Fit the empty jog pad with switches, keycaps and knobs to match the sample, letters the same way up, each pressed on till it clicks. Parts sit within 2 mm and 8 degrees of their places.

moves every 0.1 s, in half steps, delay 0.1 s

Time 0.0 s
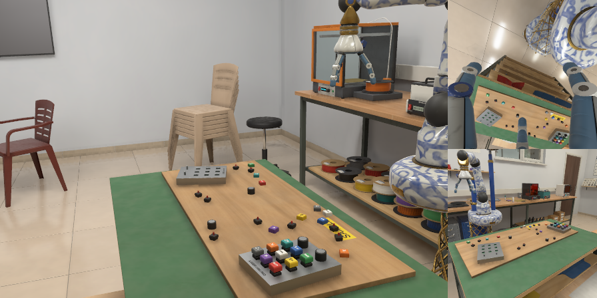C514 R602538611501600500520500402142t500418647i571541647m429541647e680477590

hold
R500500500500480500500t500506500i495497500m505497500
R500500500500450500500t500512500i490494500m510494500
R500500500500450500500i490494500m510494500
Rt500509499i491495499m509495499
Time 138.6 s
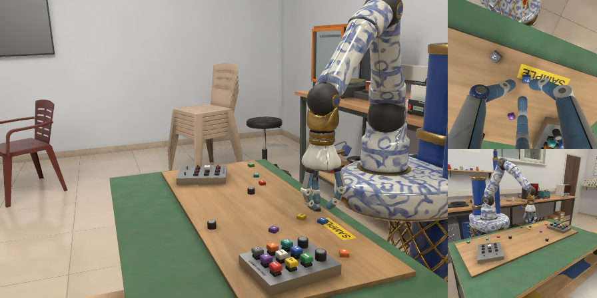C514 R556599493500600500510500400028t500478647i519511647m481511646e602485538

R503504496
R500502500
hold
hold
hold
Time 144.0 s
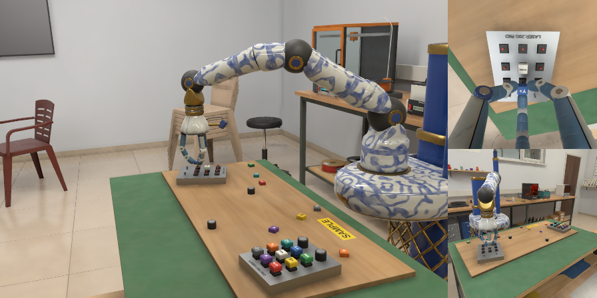C514 R474595584500600500447500415018t500483646i516509646m486508646e551514564

Rm502499499
R500500500
hold
hold
R500506500502496498500
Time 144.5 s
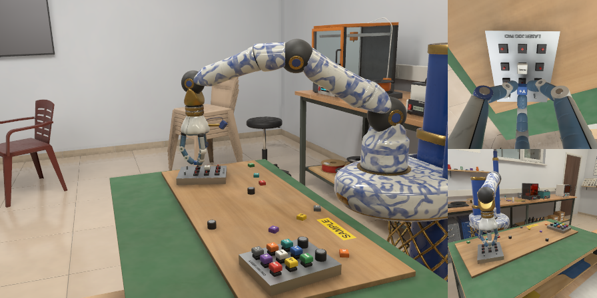C514 R474596584500600500447500415018t500483647i515509646m486508646e551514564

R498512500502494498500
R498516500
R500514502500498500500
R500512500500500498500
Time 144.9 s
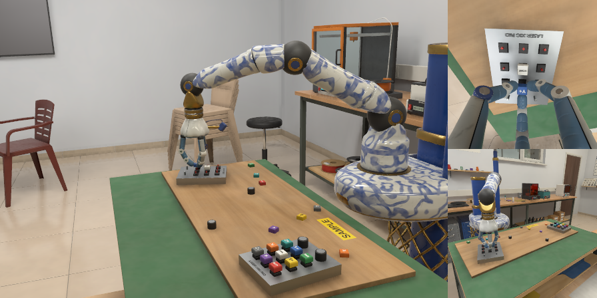C514 R474598584501600501449501414018t500483647i515509646m486508646e550515564

R500510500500500498500
hold
hold
hold
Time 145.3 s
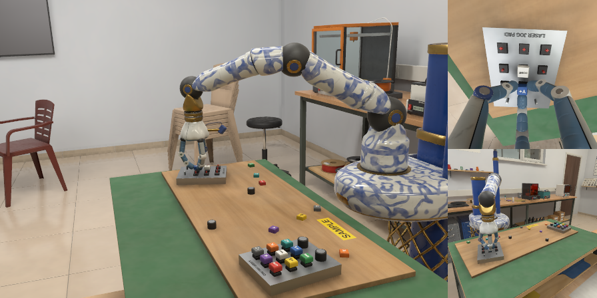C514 R474600584502600501450502414018t500483647i515509646m486508646e549516564

hold
hold
hold
R500502498
hold
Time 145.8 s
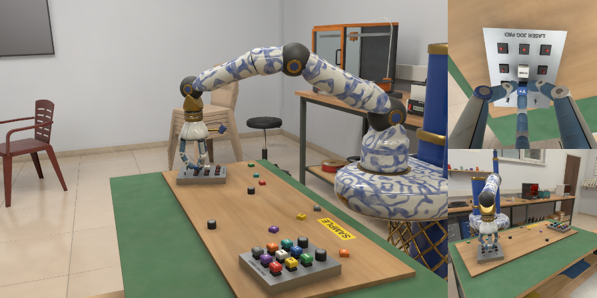C514 R474600584502600501450502414018t500483647i515509646m486508646e549516564

hold
Rt500505498i495495498m503499499
Ri494495497m504498498
R500502500500500498500t500507497i492494496m506497497
R500508500499500496500t501509496i490492495m509495496
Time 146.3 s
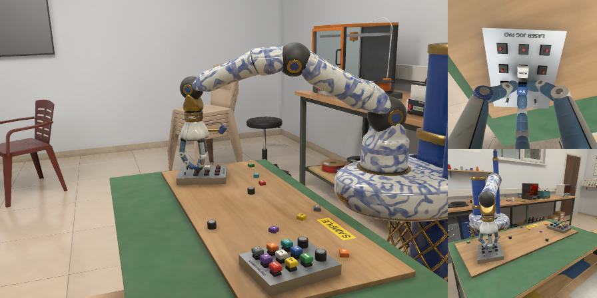C514 R474600584502600501450502414018t500483647i515509646m486508646e549516564

R500512500499500492500i490492494
R500514500t501509496
R500516500
R500514500
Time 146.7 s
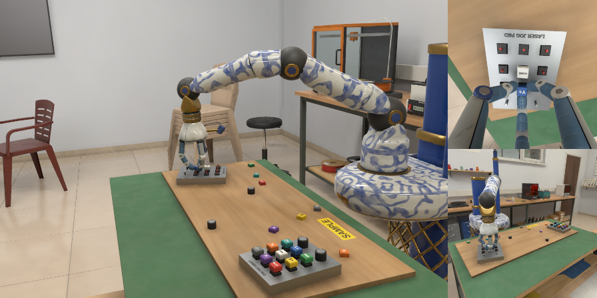C514 R474601584505600501450504414016t500483646i515508646m487507645e548519565

hold
R502504500500500502500
R502496500499500504500
R502494500499500504500
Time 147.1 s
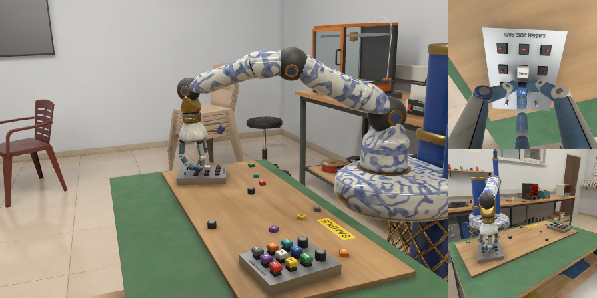C514 R474601584505600501450503414016t500483646i515509645m487507645e548519565

R502494500499500504500
R502494500
hold
Rt501510496i490491495m509496496
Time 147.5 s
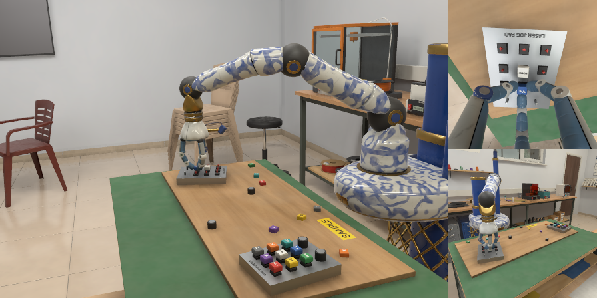C514 R474600584502600501450502413017t500484646i515509645m486507646e549517564

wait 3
Rt500507497i493493496m507497497
Rt500502499i497497499m502499499
Rt500499500i501500500m499500500
Rt500499500i501501500m499501500
Rt500498500i502501500m499501500
Rm498501500
Rt500498500
hold
Rm499501500
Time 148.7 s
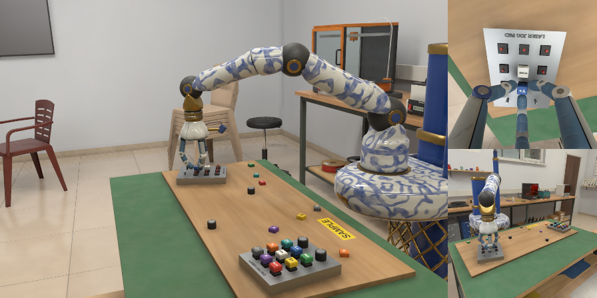C514 R474600584502600501450502413023t500480647i517510647m483509647e549517564

Rm499501500
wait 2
R500488500
R503476496t500498500i502501500m498501500
R509468481
R518470463500502500500
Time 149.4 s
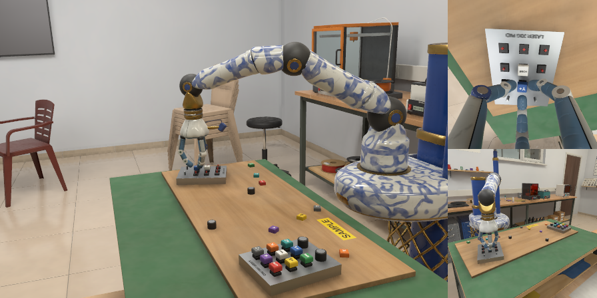C514 R474597583502600501450502413025t500480647i517510647m482510647e550516564

R529480438500504500500
R540492419500504500500e537462447
R547498400500504500500e545462439
R554500385500504500500e551462440
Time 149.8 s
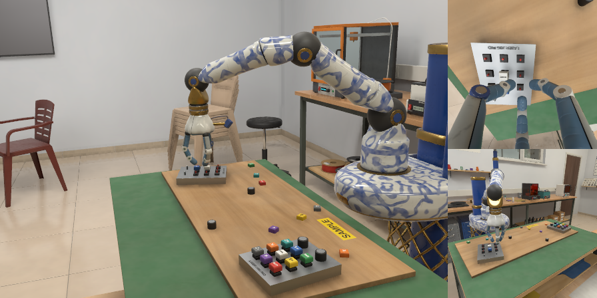C514 R480593571502600501448501415028t500478647i519511647m481511647e556508557

R559500380500504500500e554466444
R559498380498504500500e553470450
R556498382498504500500
R556498382498504500500
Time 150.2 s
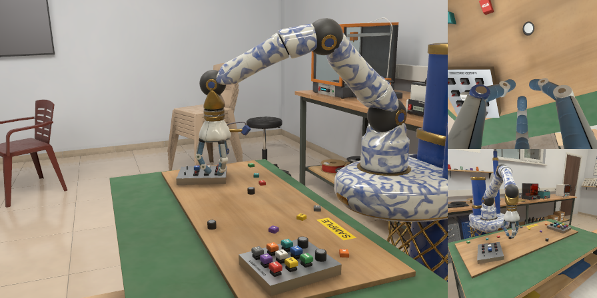C514 R493593546501600501445501416028t500478647i519511647m481511647e568500545

R559500380500504500500
R559500380500506500500
R557500380
R557500380498504500500e538502456
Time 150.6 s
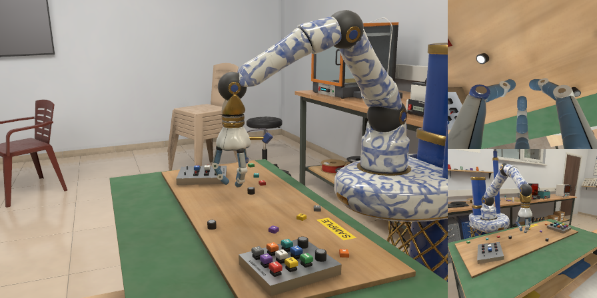C514 R506593521500600501442501418028t500478647i519511647m481511647e578497536

R559504380498504500500e536508453
R558512382498504500500e530514454
R550522397498504500500e521518457
R540532416
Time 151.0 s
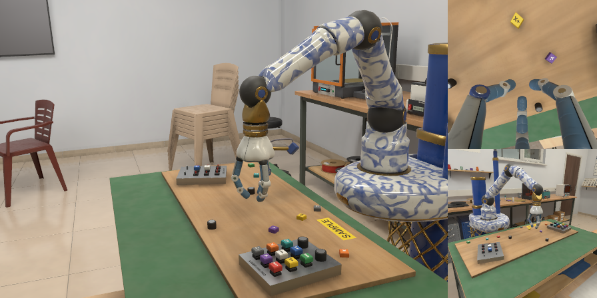C514 R518594496500600501440500420028t500478647i519511647m481511647e586498526

R528530440498502500500
R518522463
R509512481
hold
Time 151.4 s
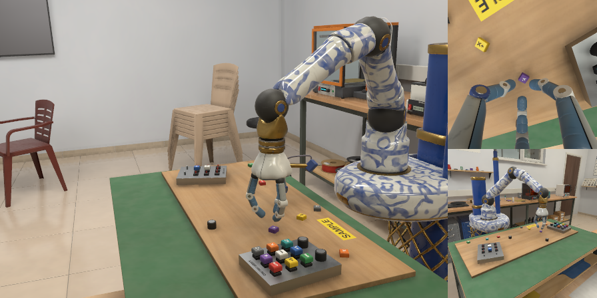C514 R525600482500600500438500421028t500478647i519511647m481511647e588502520

hold
hold
hold
R502512502500502500500
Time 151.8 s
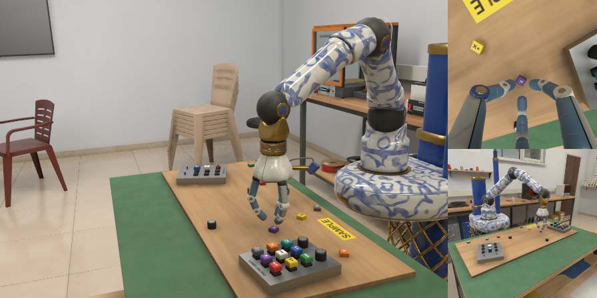C514 R526601481500600500439500421028t500478647i519511647m481511647e588503519

R502524502
R502530502
R500528502
R500522502
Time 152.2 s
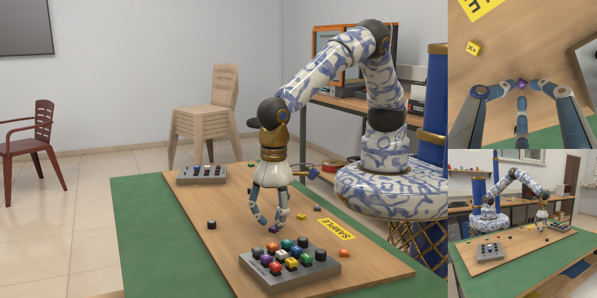C514 R526605482500600500438500422028t500478647i519511647m481511647e588504518

R500514500
R500506500
hold
Rt500505500i495497500m505498500
